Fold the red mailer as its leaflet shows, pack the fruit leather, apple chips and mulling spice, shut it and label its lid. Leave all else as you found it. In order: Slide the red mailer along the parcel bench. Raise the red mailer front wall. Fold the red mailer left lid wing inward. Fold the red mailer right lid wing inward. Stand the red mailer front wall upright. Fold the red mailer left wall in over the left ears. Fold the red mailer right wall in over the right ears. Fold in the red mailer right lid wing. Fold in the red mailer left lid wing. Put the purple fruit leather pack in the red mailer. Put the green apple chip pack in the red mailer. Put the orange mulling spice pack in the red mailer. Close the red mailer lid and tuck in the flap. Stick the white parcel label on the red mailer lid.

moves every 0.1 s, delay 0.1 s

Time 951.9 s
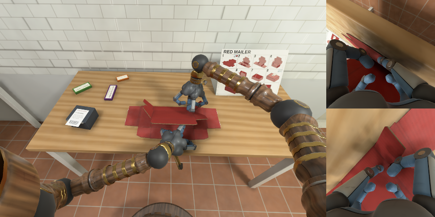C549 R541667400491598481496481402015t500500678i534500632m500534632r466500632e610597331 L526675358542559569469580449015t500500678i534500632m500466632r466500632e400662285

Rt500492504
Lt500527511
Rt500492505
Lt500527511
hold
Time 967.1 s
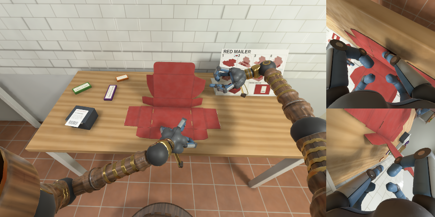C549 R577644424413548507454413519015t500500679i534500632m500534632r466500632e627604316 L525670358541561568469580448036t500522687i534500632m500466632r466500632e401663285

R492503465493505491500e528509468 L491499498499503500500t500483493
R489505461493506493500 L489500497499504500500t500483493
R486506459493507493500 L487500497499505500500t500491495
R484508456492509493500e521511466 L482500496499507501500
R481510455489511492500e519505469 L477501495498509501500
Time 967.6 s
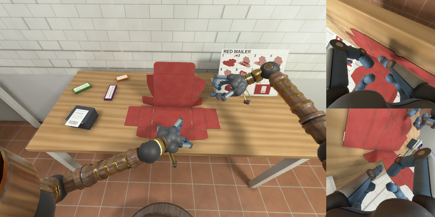C549 R573647406424564508442427536015t500500679i534500632m500534632r466500632e642610297 L520669357546562564465579449016t500502680i534500632m500466632r466500632e392658287

R472511466486514490500 L474502493497510501500
R460511481484515488500 L473502493497510501500
R445512495482517488500e487480534 L473503494498510501500
R435513503482518488500e474478549 L474503494498510501500
R439514507486514490500e467484549 L476502494498509501500
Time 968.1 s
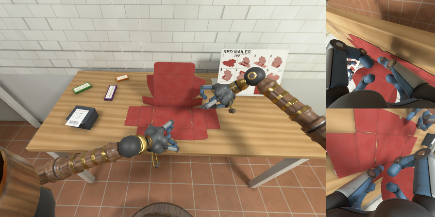C549 R555654392441580508445452569015t500500679i534500632m500534632r466500632e646607295 L507670354555565553454576454015t500500678i534500632m500466632r466500632e370641289

R450515508491510493500e467491540 L480501495498507500500
R467517508496506497500e475500525 L487501496498505500500
R482518506500501499500 L492500496499504501500
R491519505502499500500 L497500497
R494518504 L501501498
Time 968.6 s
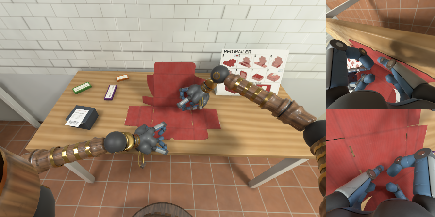C549 R532663396452587504452470583015t500500679i534500632m500534632r466500632e633603312 L499671351560567544448574458015t500500678i534500632m500466632r466500632e357625289

R496516503502499501500 L503502498
R497513501503499500500 L503502497
R498511500503499499500 L503502496
R499510500502499500500 L503502496
R500510500502499500500 L504502496
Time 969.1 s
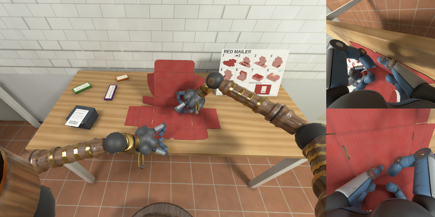C549 R529672398452587506451467581015t500500679i534500632m500534632r466500632e629608313 L499672350560567544448574458015t500500678i534500632m500466632r466500632e358626289

R501510499 L504502496
R500509499501499499500e498501501 L503502496
R500509500t500498500e497500502 L503502497501499501500
R500508501t500493503 L502502499
R500506500t500491505
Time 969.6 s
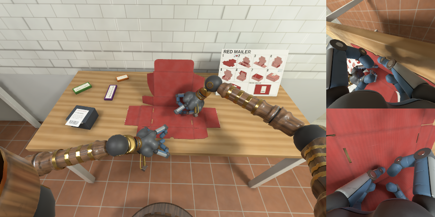C549 R529676398452587507449466579007t500507675i534500632m500534632r466500632e629609313 L501673349559567544448574458015t500500678i534500632m500466632r466500632e359629289

Rt500490506
Rt500489506
Rt500487507
Rt500484509 L502502502500499500500
Rt500484510 L504505506500498501500
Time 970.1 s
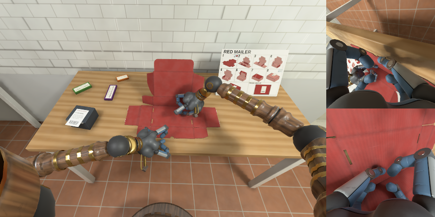C549 R529676398452587507449465579007t500508673i534500632m500534632r466500632e629610312 L501674349559567545448574458015t500500678i534500632m500466632r466500632e360629288

Rt500483510 L505506508
Rt500482510 L504506509500499501500
L503503509500499501500
Rt500480510 L501500508
Rt500479511 L500497505
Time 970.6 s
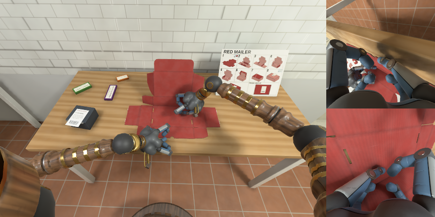C549 R529676399452587508449465579008t500507674i534500632m500534632r466500632e629610312 L503676353557568546447573456014t500500678i534500632m500466632r466500632e364632291

Rt500477511 L500494504
Rt500475512 L500491502t500499500
Rt500474512 L500489500
L500492497t500496499
Rt500474512 L500497493499500501500
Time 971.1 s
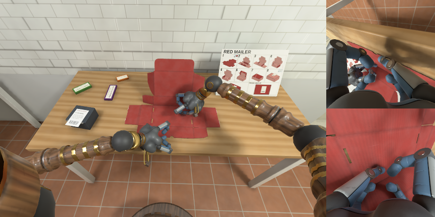C549 R529676399452587508449465579009t500505675i534500632m500534632r466500632e629609312 L503672354557568546447573456016t500501679i534500632m500466632r466500632e363631293

L501506493497500503500t500499499
Rt500475512 L501514497497500505500
L501512502498500504500t500501500
Rt500475512 L501504504
L500500505
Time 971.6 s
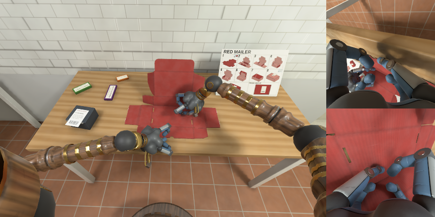C549 R529676399452587508449465579011t500504675i534500632m500534632r466500632e629609312 L503676353553573543444568454013t500498677i534500632m500466632r466500632e365632296

Rt500474512 L500499506500500499500t500503502
L500496505504499495500
L499491505508499491500t500503501
L499488505509500491500
Rt500475512 L499485507508500492500
